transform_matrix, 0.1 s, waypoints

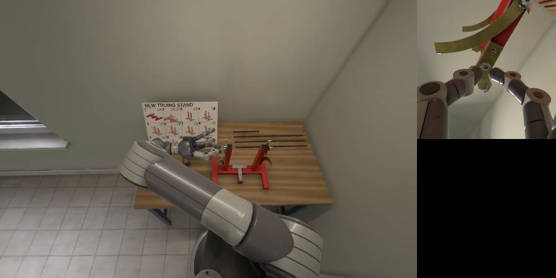R 430 230 255, 21 -98 0, 89 19 -41, 8, tips 0 -17 176, 30 123 158, 0 14 178, -30 126 156. Base. Camera 9 172 980, 54 12 -83, 22 -98 0
matrix: -0.401 0.892 0.211 0.430 -0.088 0.192 -0.977 0.230 -0.912 -0.410 0.001 0.255; gripper: 0.008; thumb: 0.000 -0.017 0.176; index: 0.030 0.123 0.158; middle: 0.000 0.014 0.178; ring: -0.030 0.126 0.156
base: 0.000 0.000 0.000

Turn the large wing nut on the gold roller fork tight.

matrix: -0.600 0.772 0.211 0.430 -0.131 0.165 -0.978 0.229 -0.789 -0.614 0.002 0.256; thumb: 0.000 -0.016 0.176; index: 0.030 0.126 0.156
